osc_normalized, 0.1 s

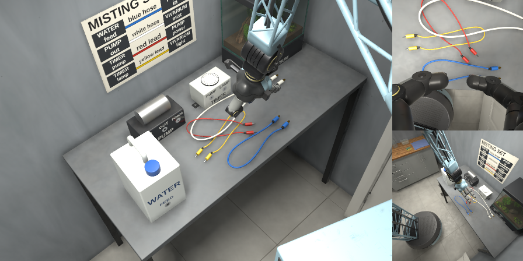R 730 19 195, 27 3 -96, 37 -93 7, 26, tips 0 -26 158, 30 122 159, 0 24 160, -30 122 159. Camera -18 392 1106, 61 -17 -78, -36 -93 -8

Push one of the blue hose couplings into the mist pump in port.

[0.017, 0.033, -0.015, 0.013, -0.022, 0.000, 0.65, 0.000, 0.000, 0.000, 0.000, 0.000, 0.000, 0.000, 0.000, 0.000, 0.000, 0.000, 0.000]
